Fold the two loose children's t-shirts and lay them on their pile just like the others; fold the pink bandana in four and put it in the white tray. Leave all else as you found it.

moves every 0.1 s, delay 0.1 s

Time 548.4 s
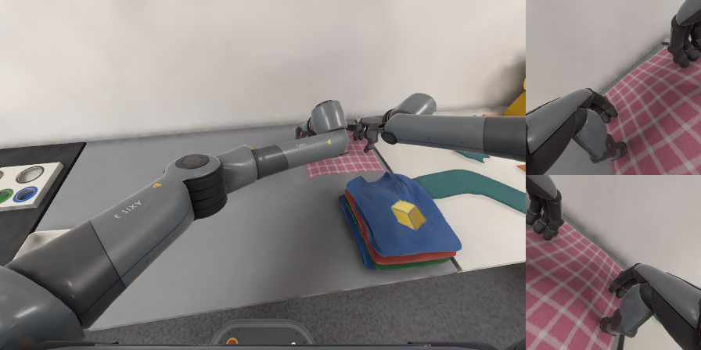C550 R587619388500600502487498599046t516515624i526578624m506578625r485578621e610537283 L540621382500600501513501401045t517484623i526422625m506422624r485422621e472568300 E500550

Rt503526494i499487498m500493498r500495500 L499504502t502474495i499513498m500507499r500504500
Rt500499500i500500501m500499500r500500499 Lt502476494i499513497m500508498r500504500
R501503501t500497501i500499500m500499500r500496500 Lt501489497i499508498m500507499r501506500
Rt500499501i500498500m500498500r501494500 L500503500t500501501i500503500m500504500r501508500
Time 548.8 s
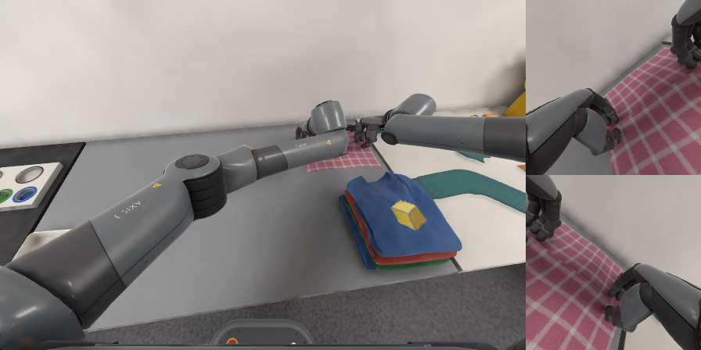C550 R587620388500600502487498599023t517530621i525568624m506573624r485573621e610537282 L540621382500600501513501401009t518459619i525436622m506430622r485428621e471568300 E500550

R501504499t500503500i500498500m500497500 L500503500t499508504i500498502m500502502
R501504500t500500501i500499500 Lt499509504r500505500
Rr500497500 L500504500r500503500
Lm500501501r500503500
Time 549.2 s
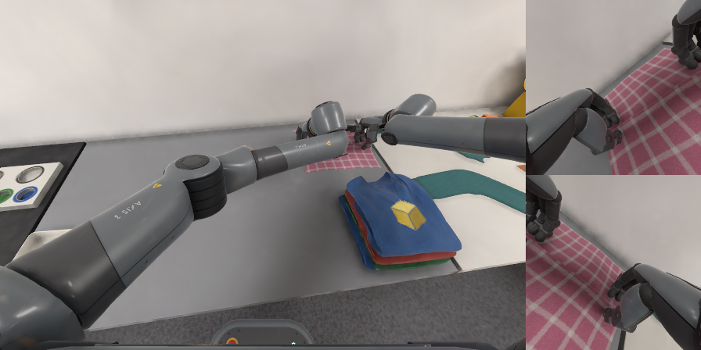C550 R587620388500600502487498599022t517530622i525567624m506570624r486567621e610537283 L540621383500600502513502401013t518464621i525437623m506433624r486436621e472568300 E500550

R501505500t500496501i500501501r500501500 Lt499506502i500497501m500499501r500499500
Rt500494501i500503501m500501501r500504500 Lt499510502i501494501m500497501r499494500
Rt500492501i500504501m500502501r499506500 Lt499513502i501492501m500495501r499491500
Rt500491501r500505500 Lt499514502m500494501
Rt499492501i500504500 Lt499514502i501494501
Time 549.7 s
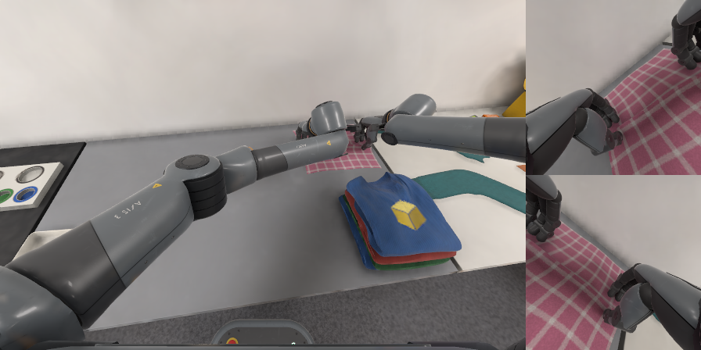C550 R587620388500600502487498599025t517528623i525569624m506571624r485569621e610537283 L540621383500600502513502401019t517468622i525432624m506432624r486432621e472568300 E500550

Rt499492501i500504500 L500505500t499513501m500496500
L500505500t499513501i500499500
Rt500498501i500499500m500498500r500498500 L500505500500500500500t500505501i500503500m500502500r500502500
R502505500t500507499i500495499r500494500 Lt501493499i500504499r500506500
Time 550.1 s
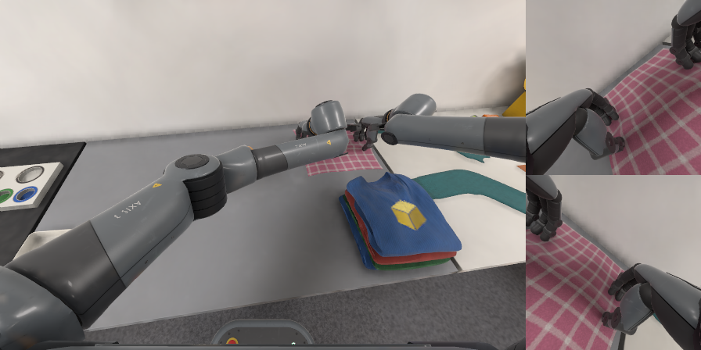C550 R587620388500600502487498599032t517523623i526573625m506572625r485572621e610537283 L540621383500600502513502401033t517477623i526428625m506427624r485428621e472568300 E500550

Rt501518496i499489498m500495498 Lt502481496i499510498m500506499
Rt502527492i499485497m500493498 Lt503471491i499514496m500507497
Rt503525491i499486496m500492497r500498500 L500504502t503471490i499514496m500508498
Rt502516494i499490497m500493498r500497500 Lt502482493i499510497m500506499r500502500
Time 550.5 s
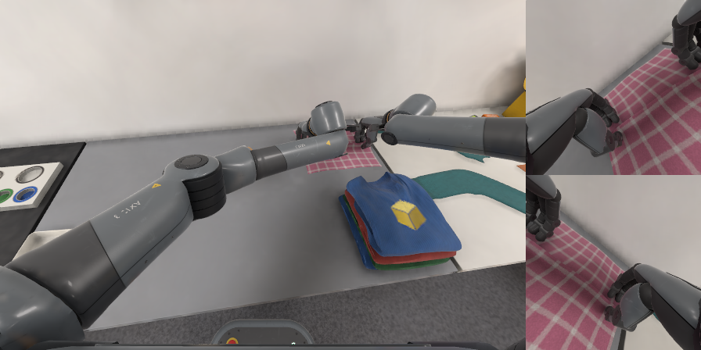C550 R587620388500600502487498599010t518539620i525563623m506567623r486566621e610537283 L540621382500600502513502401010t518462620i525437623m506433623r486434621e471568300 E500550

R501503499t501504499i500495499m500496500r500495500 L500502499t500494498i500506499r500503500
R501504499t500497502i500498500m500499501 L500503500t500500501i500504500m500501501r500504500
Rt500494503i500499501m500501502r500496500 L500504501t499504503i500502500r500504500
Rt499493504i500500501r500497500 Lt499506503i500501500m500499501r500504500
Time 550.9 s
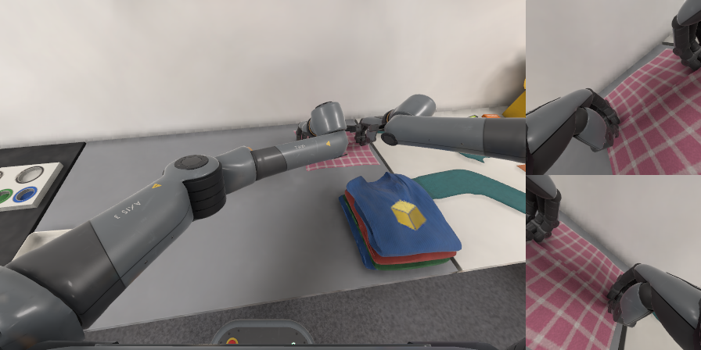C550 R587620388500600502487497599000t518546618i525560622m506561622r486562621e610537283 L540621383500600502513502401000t518453617i525440623m506438622r486437621e471568300 E500550

R501505500t499494503i500501501 Lt499506503i500500501m500499501
Rt499494502i500503501m500501501r500501500 Lt500507502i500498501r500501500
Rt499492502i500504501m500502501r500504500 L500505500t500510503i500496502m500498502r500497500
Rt499489502i500505501m500503501r500505500 Lt499512503i500494502m500497502r500495500
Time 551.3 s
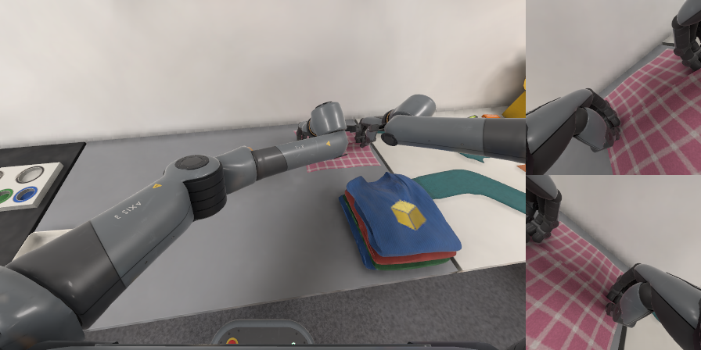C550 R587620388500600503487497599004t518540621i525559623m506561623r486559621e610537283 L540621383500600503513503401002t517459621i525441623m506438623r486440621e471568300 E500550

Rt499489502i500505502r500504500 L500505500t499512503
Rt500489502i500505502m500503501 Lt499512502i501494501m500496501
Rt500495502i500501501m500500501r500499500 Lt499508502i500496501m500498501r500502500
Rt500502500m500499500r500495500 L500505500t499508502i500498501m500500501r500502500
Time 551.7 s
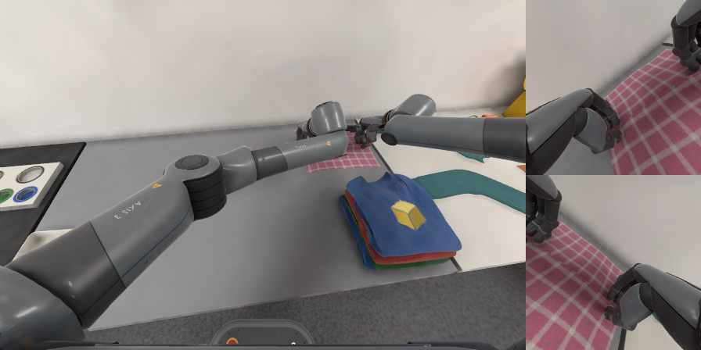C550 R587620388500600503487497599013t517534622i525562624m506563624r486564621e610537283 L540621383500600503513503401008t517463622i525439624m506438624r486436621e471568300 E500550

R502506500t501512497i500495498m500496499 Lt500500501i500501500r500505500
Rt502520493i499490496m500494497r500496500 Lt501491498i500505498m500502499r500504500
R502505500t503521492i499488496m500494497 Lt502482494i499510497m500505498r500504500
Rt503522489i499487495m500493497 L499505501t504473488i499515494m500508496
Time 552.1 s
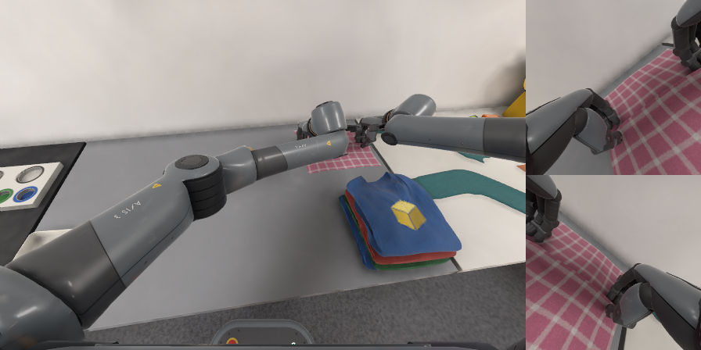C550 R587620388500600502487498599002t518541620i525558623m506560623r486560621e610537283 L540621382500600502513502401009t517465622i525439624m506438624r486440621e471568300 E500550

R501504500t503520490i499487495r500499500 Lt503476488i499514494r500502500
Rt503520490i499486495m500494499r500498500 Li499513495m500507498
R501505500t504520489i499485494 Lt503480490i499514495r500502500
Rt504521489i499484494m500494498r500498500 Li499515494m500508497r500502500
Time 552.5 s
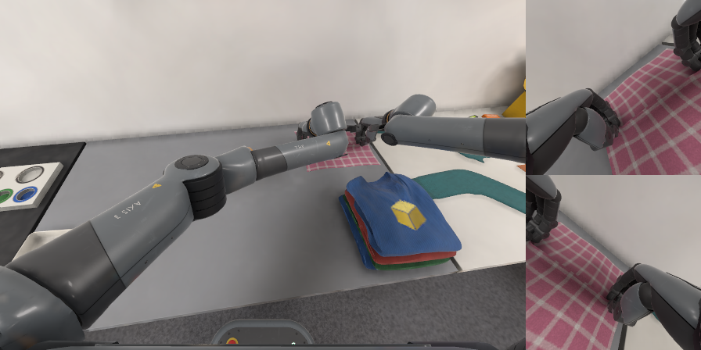C550 R587620388499600502487497599000t517546619i525558623m506557622r486558621e610537283 L540621382500600502513502401000t517451618i524444623m506441623r486442621e471568300 E500550

Rt504522489i499484494m500493498r500498500 L500504500m500506498r500502500
Rr500498500 Lt504484492i499515494m500507498r500502500
Ri499483493m500493497r500498500 Lr500502500
Rt504523488m500492497r500498500 L500505501t501510507i500499502m500501502r500505500
Ri499482493r500498500 Li500500502m500502502r500505500
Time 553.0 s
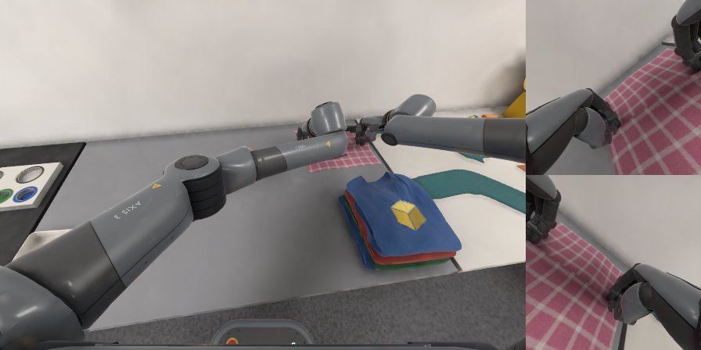C550 R587620388500600503487497599000t517546620i524557623m506556623r487555621e610537283 L540621383500600503513502401000t516449617i524445623m506444623r487445621e471568300 E500550

Lt501507505i500501501m500503501r500505500
Rt505524487 L499506501t501502502i500504500m500505500r500504500
Ri499482492m500492496r500499500 Lt501499501i500505500m500505500
L500505500i499506500m500505500
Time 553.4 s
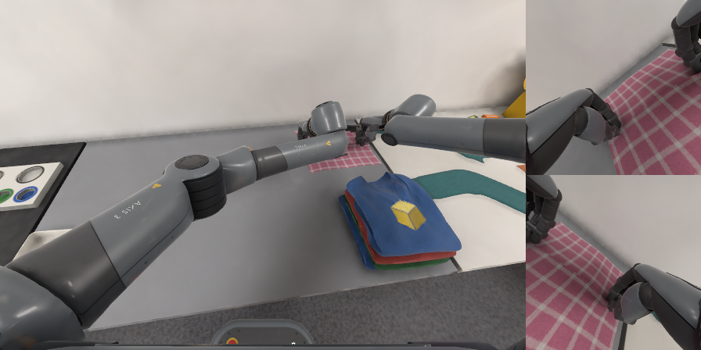C550 R587620388500600503487497599000t516546620i524556624m506556623r487553621e610537283 L540621383500600503513503401000t516455623i524445625m506446625r487451621e471568301 E500550

Rr500499500 Li499507498m500506499
Rm500491496 L500506500t502486495i499511496m500505498
Lt505472487i498518492m500508495
R502505500 L500505500t507462480i498523489m500511493
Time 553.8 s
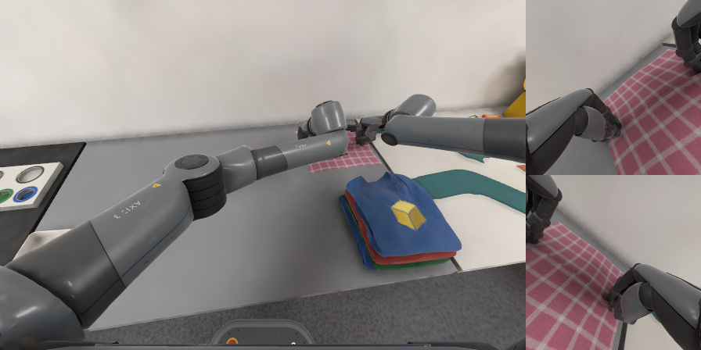C550 R587620388499600503487497599000t516546620i524556624m506556623r487553621e610537283 L540621383500600503513503401000t516456624i524448625m506450625r487452621e471568301 E500550

hold
Rt505525486
hold
hold
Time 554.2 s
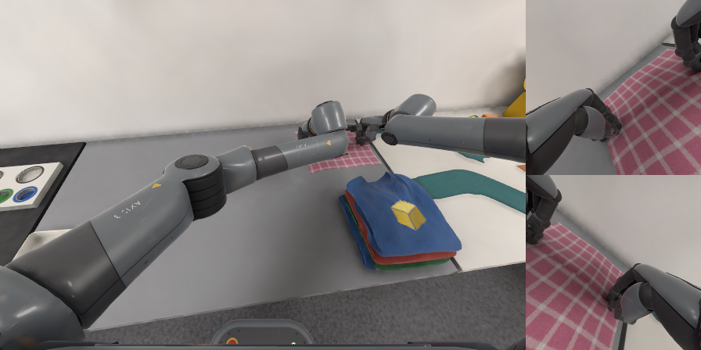C550 R587620388499600503487497599000t516546620i524556624m506555624r487552621e610537283 L540621382500600502513502401000t515453623i524449625m506449625r487452621e471568300 E500550

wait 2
R501503500 L499502501
R501501500 L499500501e497496503
R501497500 L500496501e497493504
R501493500 L500492501e497492504
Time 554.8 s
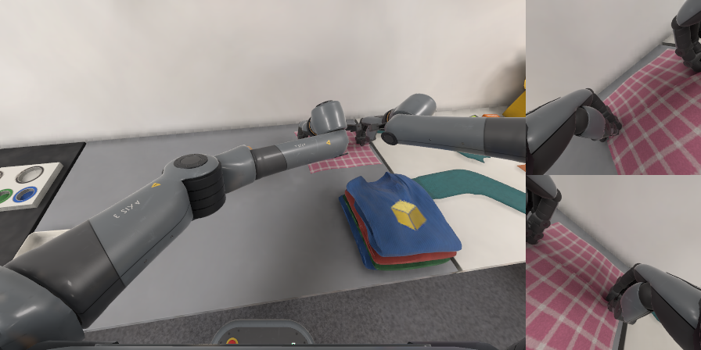C550 R587620388499600502487498599000t516546620i524556624m506555624r487552621e610537282 L540621382500600502513502401000t515453623i524448625m506449625r487452621e471567301 E500550

R501488500 L500488500
R500485500499500500500 L500486499
R499489500 L500490499
L499496500
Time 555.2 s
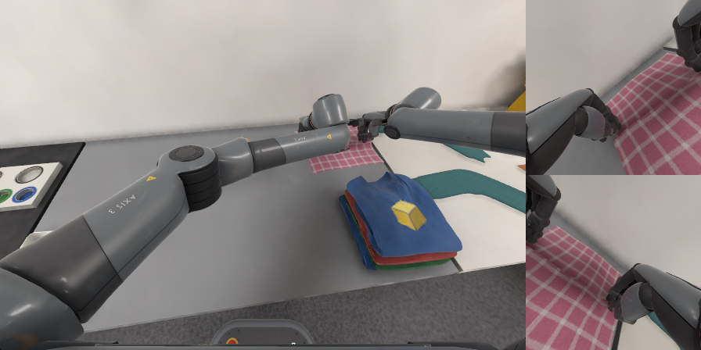C550 R587615387500600501487499599000t516546620i524556624m506555624r487552621e610535281 L540616382500600502513502401000t515453623i524448625m506449625r487452621e469564302 E500550

R500499500 Lt502505500i500500499m500500499r500496500
hold
R500500500
Lt502491496i499508497m500503498
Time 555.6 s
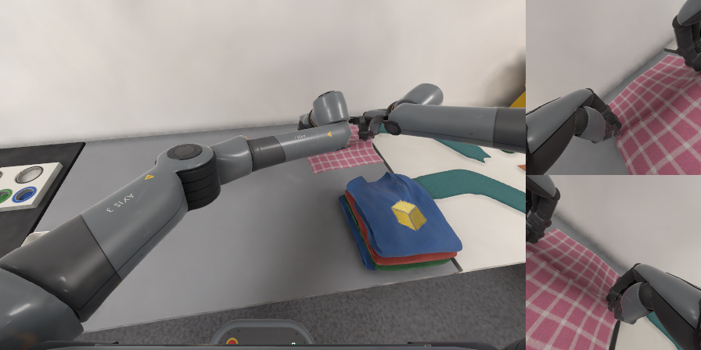C550 R587614387500600501487499599000t516546620i524556624m506555624r487552621e610534281 L540615382500600502513502401000t516456623i524447625m506448625r487450621e469564302 E500550

Lt502485494i499510496m500504498
L500500500t501494498i500505499m500502500
Lt501499499i500502499m500501500
Lm500501500
L500500499t500499499i500502499
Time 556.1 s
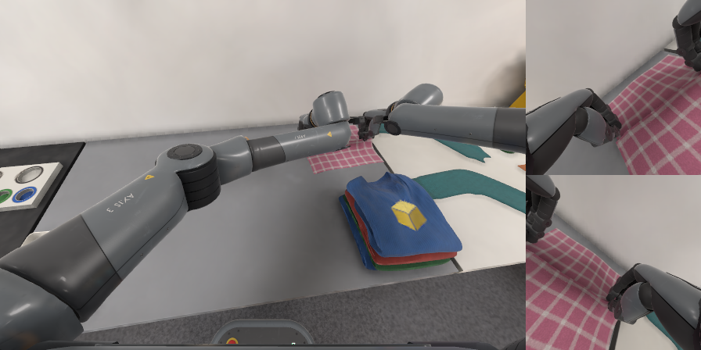C550 R587614387500600501487499599000t516546620i524556624m506555624r487552621e610535281 L540615382500600502513502401000t516457623i524447625m506449625r487448621e469564302 E500550

hold
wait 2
R499501500 L500500500m500499500
L500501500t500502500i500499500m500497500r500498500
R500502499 L501501499t500506500i500496500m500495500r500496500
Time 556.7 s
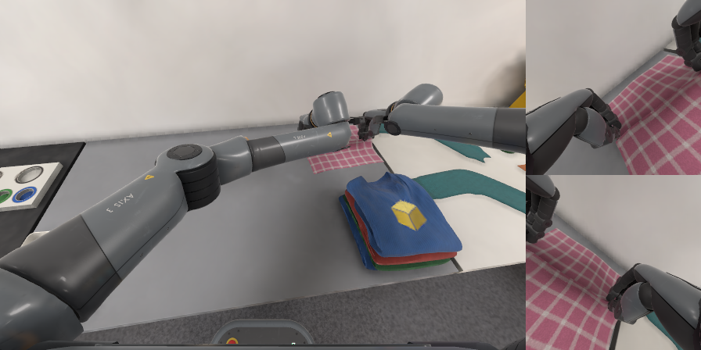C550 R587614387500600501487499599000t516546620i524556624m506555624r487552621e610535281 L540615382500600502513502401000t516457622i524447625m506449625r487448621e469564302 E500550

R500502499 L501502499t500511501i501490501m500490501r499492500
R500503499 L501502498t500507501i501494501m500495501r500495500
R499503500 L501502498t500509501i501492500m500492500r499492500
R499503500 L501502499t500504500i500497499m500497499r500496500
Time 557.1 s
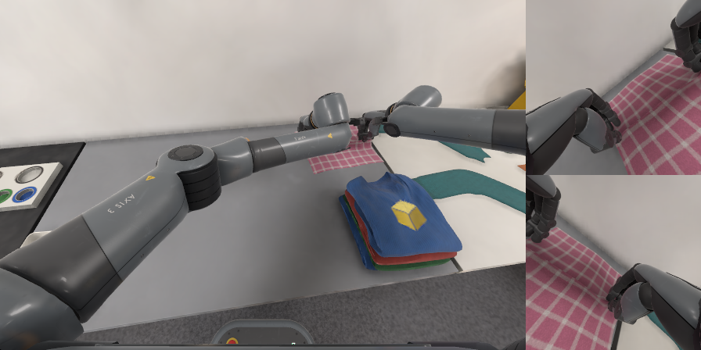C550 R587615387500600501487499599000t516546620i524556624m506555624r487552621e610535281 L540616382500600502513502401009t516466623i525440626m506441625r486442621e469565302 E500550

R500502500 L501502499t501507500i501494499m500493499r499492500
R500503499501500500500 L501502499t501502500i500498500m500498500r500497500
R500503499 L501502498t501506500i501494500m500494500r499493500
R500503499 L501502498t500503500i500497500r500496500
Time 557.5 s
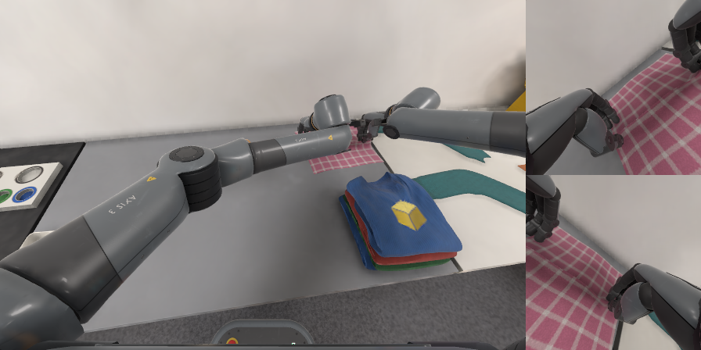C550 R587616387500600501487499599000t516546620i524556624m506555624r487552621e610536281 L540617381500600502513502401019t516471623i525435625m506436624r486436621e470565302 E500550

R500502500 Lt500505500i500495500m500494500r499494500
R499502500 L501501499m500497500r500497500
Lt500503500i500497500m500497500r500497500
Lt500502500e500496502
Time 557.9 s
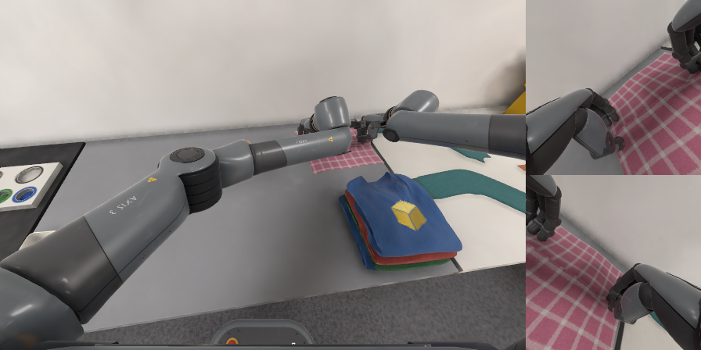C550 R587618387500600502487498599000t516546620i524556624m506555624r487552621e610536281 L541618381500600502513502401030t517476623i526430625m506430624r485429621e470565301 E500550

R500500500 L500500500
hold
hold
hold
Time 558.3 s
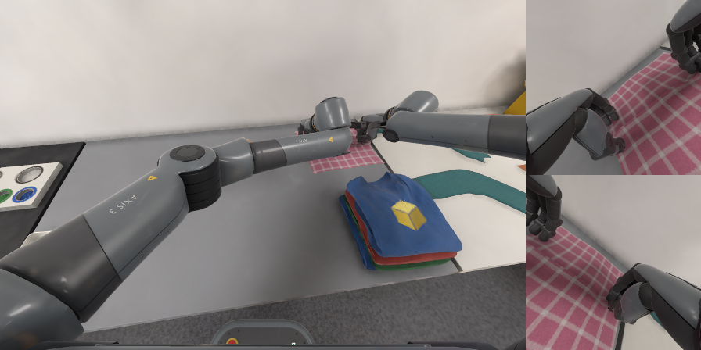C550 R587618387500600502487498599000t516546620i524556624m506555624r487552621e610536281 L541618381500600502513502401033t516478623i526428625m506428624r485428621e470564302 E500550

R499501500 L500502500
R499503500 L500505500
R500504500 L500506499
R500504500 L500506499
L500505500
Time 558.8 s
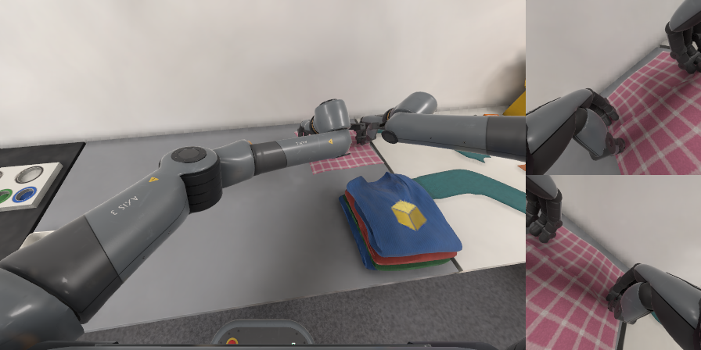C550 R587619387500600502487498599000t516546620i524556624m506555624r487552621e610537282 L541619380500600502513502401033t516478623i526428625m506428624r485428621e470565301 E500550

R500502499r500499500 L499504500t500501500i500499500m500499500r500499500
Rt504520490i499485494m500493497r500501500 Lt500502500i500498500m500498500r500498500
R501501500t502507498i499492498m500498499r500503500 L500503500i500499500m500499500r500499500
Rt501491503i500502501m500504501r499508500 Lt500506501i500497500m500497500r500497500
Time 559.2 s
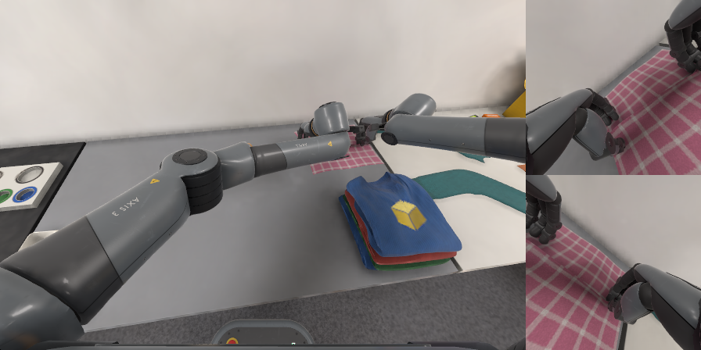C550 R587619387500600502487498599000t516546620i524556624m506555623r487552621e610537282 L541621381500600502513502401034t517478623i526428625m506427624r485427621e470566301 E500550

R500502500t501487503i500504501m500505501r499508500 Lt500506501
Rt501486503i500505500m500505501 L500502500t500507501
Ri501506500 Lt500507501
Rt500494501m500501500
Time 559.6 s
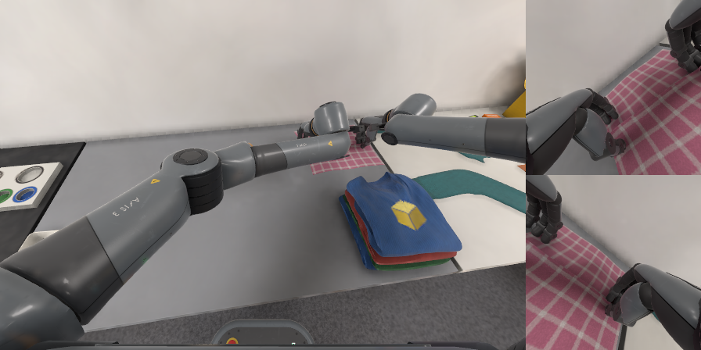C550 R587619387500600502487498599006t517536623i525558624m506560624r486560621e610537282 L541621381500600502513502401039t517480623i526425625m506424624r485424621e470566301 E500550

Rt500495501 Lt500506500i500499500
R501502500t500493501m500502500r500502500 Lt500506500i500498500m500498500r500498500
Rm500502500 Li500499500m500499500r500499500
R501502499t500490500i500503500m500505500r500505500 Lt500506500i500497500m500497500r500497500
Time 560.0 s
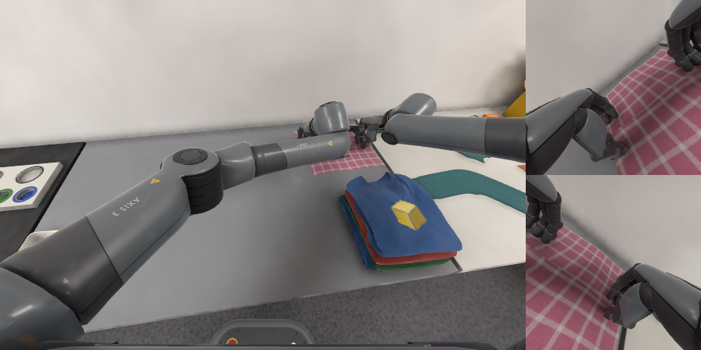C550 R587619387500600502487498599013t517532624i525563624m506561625r486561621e610537282 L541621381500600502513502401044t517484624i526424625m506424624r485424621e470566301 E500550

Rt500491500 L500502499
hold
Rt500494500i500502500m500502500r500502500 Lt501504500i500498500m500498500r500498500
Rt500494500i500503501m500503500r500503500 Lt501504500i500498500m500498500r500498500
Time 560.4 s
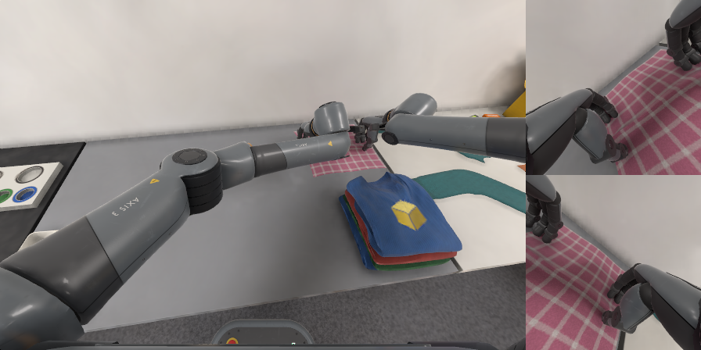C550 R587619387500600502487498599025t517524624i525565624m506566625r486566621e610537282 L541621380500600502513502401050t517488624i526421625m506421625r485421621e470566301 E500550

Ri500503500
Rt500494500i500505500m500504500r500504500 Lt500504500i500497500m500497500r500497500
Rt500496500 L500502500i500498500m500498500
Rt500494500i501506500m500505500r500505500 Lt500505500i500497500m500497500r500496500
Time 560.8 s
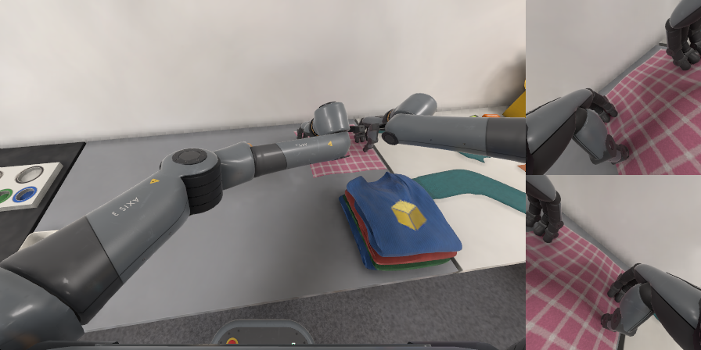C550 R587619387500600502487498599033t517520623i525568624m506569625r485569621e610537282 L541621380500600502513502401055t517491624i527419625m506419625r484419621e470566301 E500550

R500502499t500496500i500503500m500503500r500503500 Lt500503500r500498500
Rt500493500i500505500m500506500r500505500 Lt500505500i500496500m500496500r500497500
Rm500504500 L500502499
Li500498500
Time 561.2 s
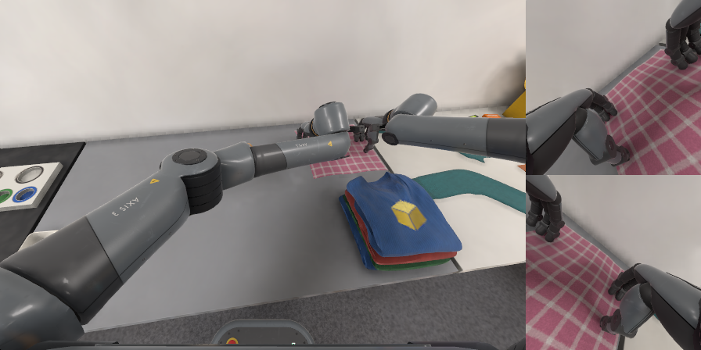C550 R587619387500600502487498599040t517517623i526573624m506573624r485573621e610537282 L541621380500600501513501401060t517494624i527416625m506416624r484416621e470566301 E500550

Ri500502500m500502500r500502500 Lt501503500i500498500m500497500r500497500
Rt500495500i500504500m500504500r500503500
Rt499496500 Li500497500m500496500r500497500
Rt500494500i501506500m500505500r500505500 Lt501502499m500496500r500498500
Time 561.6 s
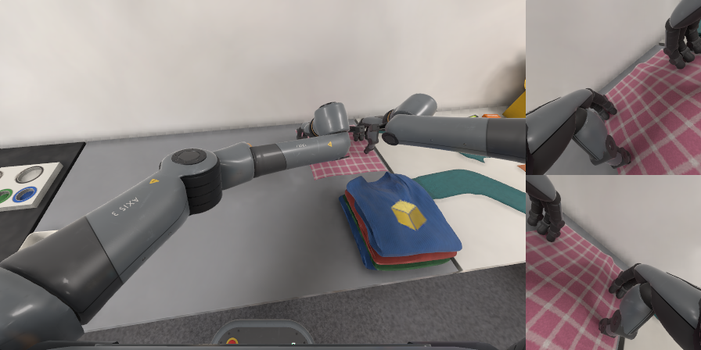C550 R587619387500600502487498599050t517512623i526578624m506578624r485578621e610537282 L541621380500600501513501401068t517497624i527413625m506412624r484412621e470566301 E500550

R500502499i500504500 Li500498500
Ri500502500m500504500
Ri500501500 L500502500t500502500i500498500m500497500r500498500
Rt500495500i500503500m500505500r500503500 Lt500503501m500496501
Rm500505500 Lm500496501r500498500
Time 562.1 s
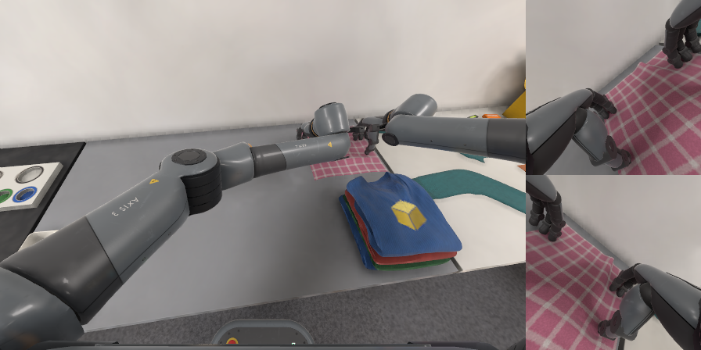C550 R587619386500600502487498599057t517509623i527582624m506582624r484582621e611537281 L541621380500600502513502401071t517498623i527410625m506410624r484410621e470566301 E500550

hold
Rm500504500r500502500 Lt500504500i500498500m500496500r500498500
Rt500495500i500503500r500503500 Lm500495500r500498500
Rt500497500i500502500r500502500 L501502499t500505500i500497500m500495500r500497500
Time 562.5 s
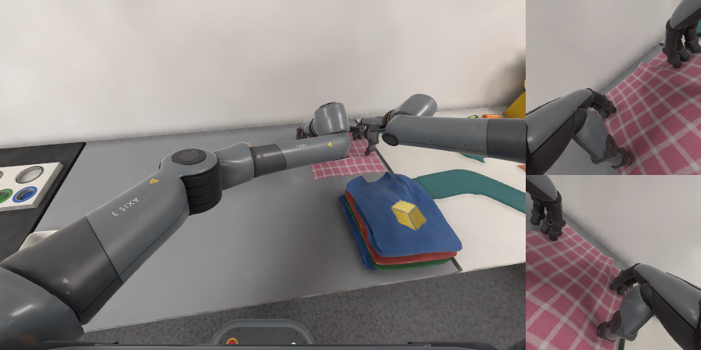C550 R587619386500600502487498599063t517506623i527585624m506587624r484585621e611537281 L541621380500600502513502401074t517499624i528409625m506408625r483408621e470566301 E500550

R500502500t500493500i500505500m500505501r500504500 Lt500505499m500495499r500497500
Rm500506501 Lt500505499i500498500
Rt500495500 Lt500505499
Rt500501500 L500502500t500496501i500502500m500502500r500505500
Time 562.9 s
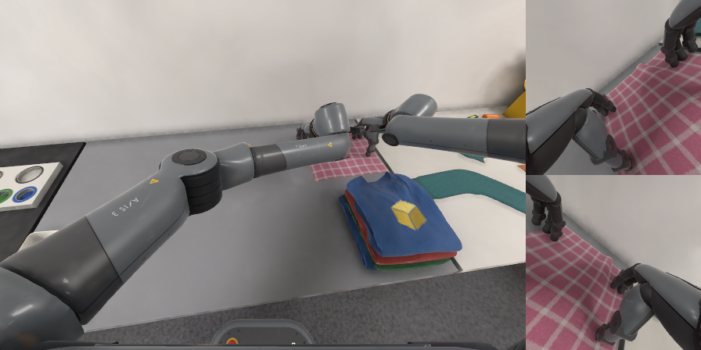C550 R587619386500600502487498599074t517500623i527589624m506591625r484589621e611537281 L541621380500600502513502401083t517504623i528406625m506402624r483405621e470566301 E500550

Rm500503500 Lt500488502i500506501m500505501
Rt500508501i500496500m500499500r500495500 Lt501482502i499509501m500507501
Rt500513501i499492501m500495500 Lt501483501
Rt501515501i499491501m500494500 Lt501488500i500504500r500501500
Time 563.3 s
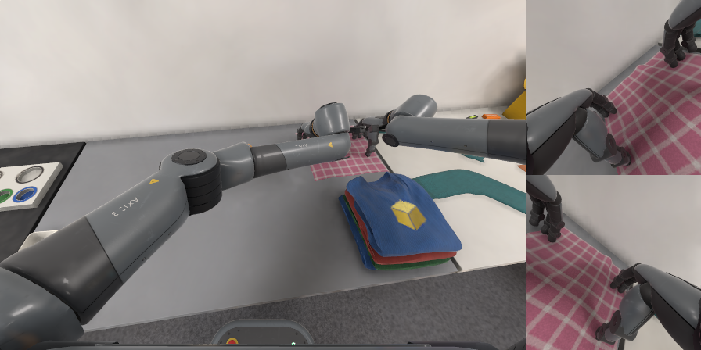C550 R587619386500600502487498599071t517503624i527588624m506592625r484587621e611537282 L541621380500600501513501401069t516496625i527413626m506407625r484410621e470566302 E500550

Rt501511500i500494500m500495500r500497500 Lt501509499i501492499m500497500r500495500
Rt501506500m500496500r500496500 Lt500514498
Rt500491499i501508499m500502500r500505500 Lt500516498i501492499
Rt500488499i501509500m500504500r499507500 Lt500511498
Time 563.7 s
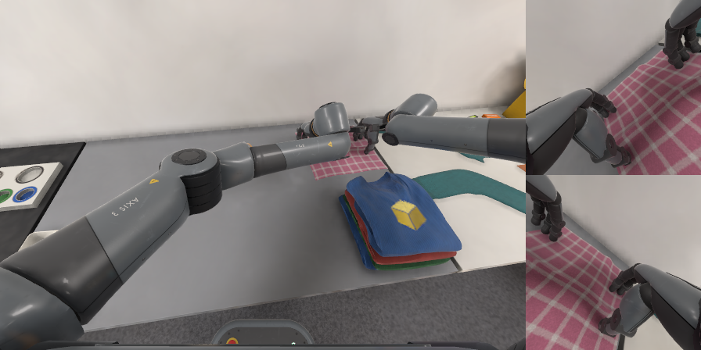C550 R587619386500600502487498599054t517512624i527581625m506586625r484583621e611537281 L541621380500600501513501401077t517500624i528407625m506406625r483406621e470566301 E500550

Rt500487499i501508500m500504500 Lm500499500
Rt500491499
Rt500498500m500502500 Lt501500500
R500502500t500503500i500498500m500499500r500499500 Lt501498500
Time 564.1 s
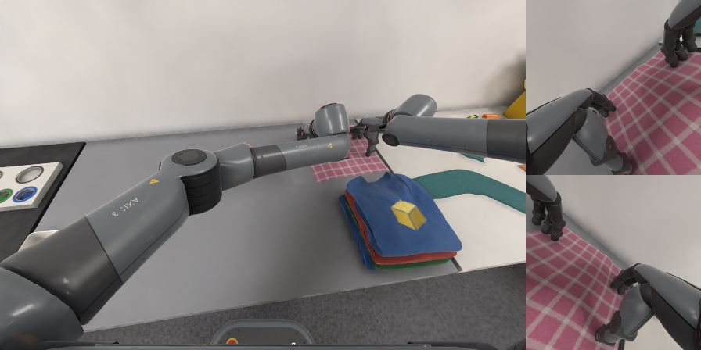C550 R587619386500600502487498599074t517499623i527590625m506589624r484590621e611537281 L541621380500600502513502401085t517507622i528405625m506405625r483405621e470566301 E500550

R498502500t500507501i500495500m500496500r500496500 L497502500t500497500
R495502499t500507500 L494502500t500496501
R490502499t500504500i500499500m500500501r500496500 L489502499t500496501m500499500
R486502499t501514500i500494500m500497500r501494500 L485502499t500496501
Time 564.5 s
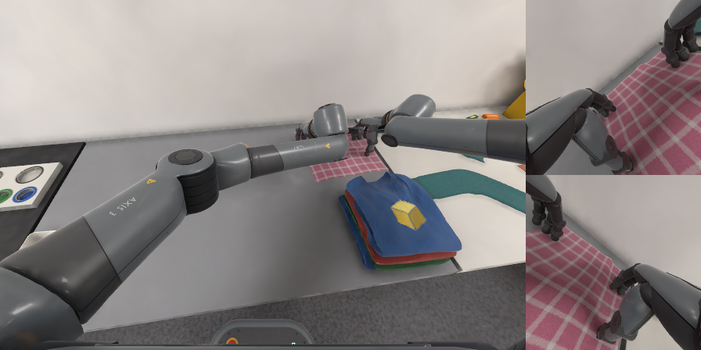C550 R585619386500600502487498599065t516504623i527586625m506586624r484587621e611537281 L540621379500600502513502401083t517505623i528405625m506405625r483405621e468567302 E500550

R482502498t502526498i499486499m500493499r501494500 L481503499
R479502497t502530496i499483498m500490498r501494500 L477503498t499497500
R478502498t502520497m500491499r501493500 L475502498
R477501498t500506499i499493499m500492500r501489500 L475502498t499497500m500501500
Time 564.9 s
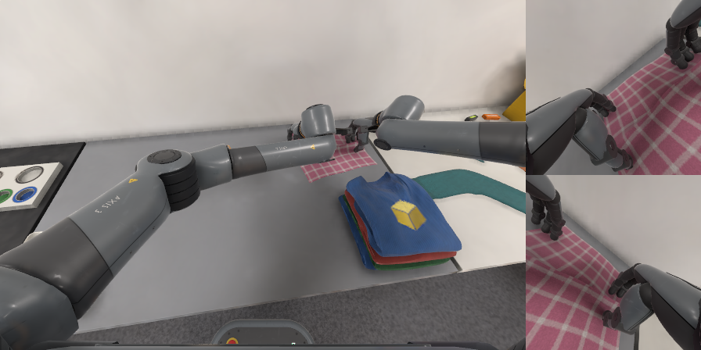C550 R578620385500600502487498599028t518530621i526571623m506578623r484580621e610538282 L532621378500600502513502401081t517502623i528405625m506404624r483405621e459569304 E500550

R477501497t500496502i500498501m500494501r501490500 L475502497t499498501
R477501497t499494502m500495501r501491500 L475502497
R477501497t499494502 L476502497
R477502497m500497500r500495500 L476503498
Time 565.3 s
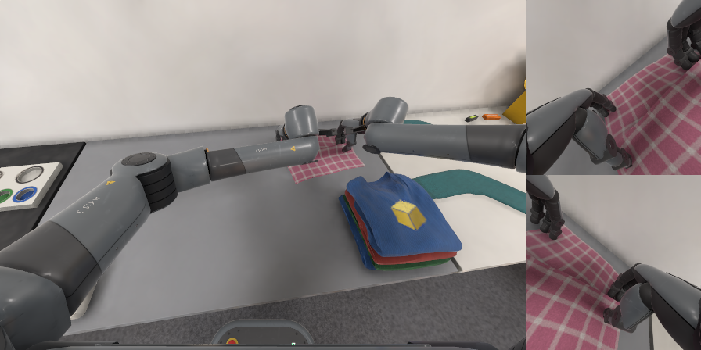C550 R568620384500600502487498599023t517529622i525567624m506571624r486568621e609539283 L522621377500600502513502401079t517501624i528405625m506405624r483405621e447571304 E500550

R478503497m500498500 L475503498
R477503497t500495501i500503501m500501501r500503500 L475502497t499499500
R477503496t501488501i501509501m500508501r499510500 L475503497
R503501501t501480500i501514500m500513500r499516500 L503501501500500500500t499500500
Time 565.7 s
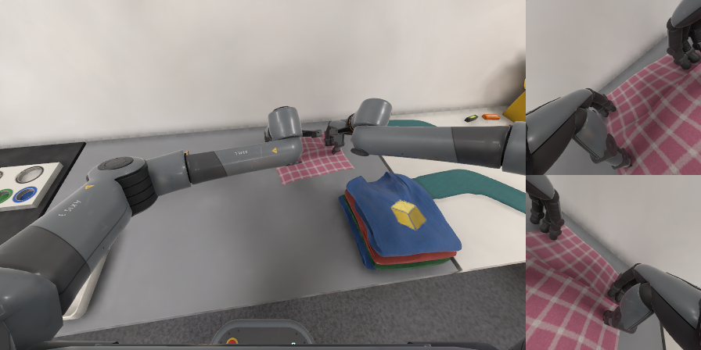C550 R558619382500600502487498599027t516526623i526569625m506570625r486567621e607540286 L512621375500600502513501401079t517501624i528405625m506405624r483405621e437573303 E500550

Rt501477500i502516500m500515500r499513500
Ri501511500r499511499
Rt500494500i500505500
Rt500501500m500503500
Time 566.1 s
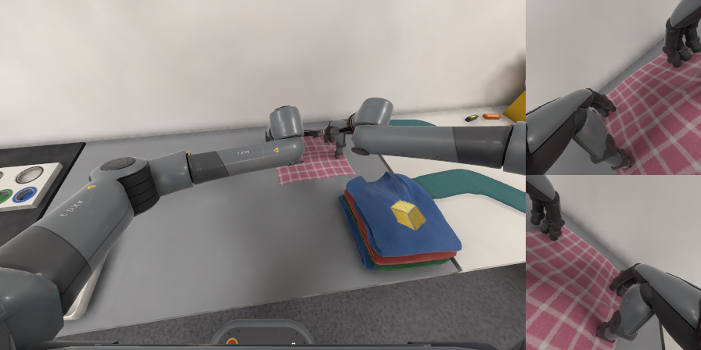C550 R560619383499600502487498599065t517503623i527586625m506584624r484583621e607540285 L514621376500600501513501401079t516501624i528405625m506405624r483405621e437573303 E500550

Rt500505500i500499500 Lt501500499
hold
Rt500504500 Lt501500499
Rt499504500
